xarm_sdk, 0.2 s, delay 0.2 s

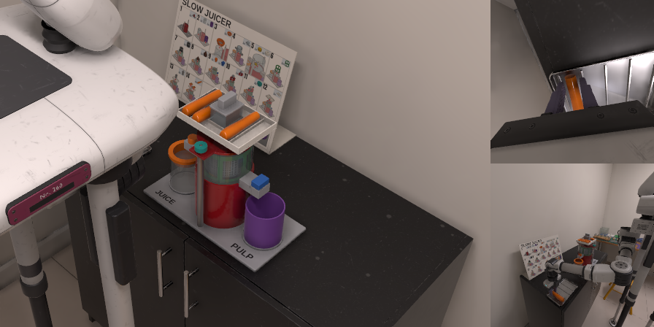R 570 451 23, 0 0 -100, -1 -100 0, 28. Base. Camera -380 -844 1267, 58 48 -66, 67 -74 5
arm.set_servo_cartesian([569.8, 451.3, 22.6, -180.0, 0.2, -0.4])
arm.set_gripper_position(218)
base.move(0.0, 0.0, 0.0)

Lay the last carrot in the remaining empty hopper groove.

arm.set_servo_cartesian([569.7, 450.8, 29.1, -180.0, 0.3, -0.4])
arm.set_gripper_position(118)
base.move(0.0, 0.1, 0.0)
